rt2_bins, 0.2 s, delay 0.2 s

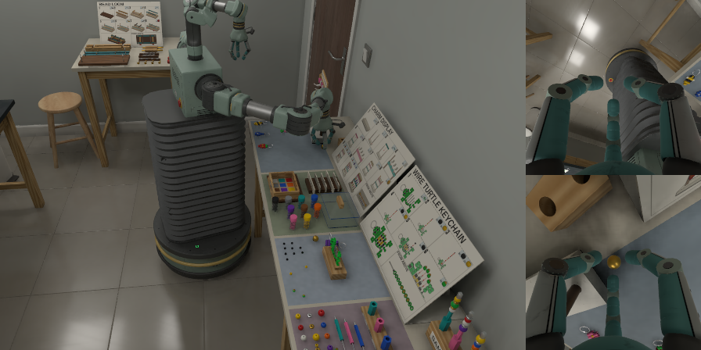R 531 -304 828, 15 -4 -99, -97 -19 -14, 36, tips 0 -26 147, 23 13 147, -23 13 146. L 328 317 1036, 0 0 -100, 76 -65 0, 32, tips 0 24 146, 21 -12 147, -21 -12 147. Base. Camera -349 -1696 1867, 31 73 -61, 93 -36 3

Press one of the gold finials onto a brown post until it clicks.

0 128 128 127 128 128 128 190 128 128 128 128 128 128 128 128 128 128 128 128 128 128 128 197 128 128 128 128 128 128 128 128 128 128 128 128
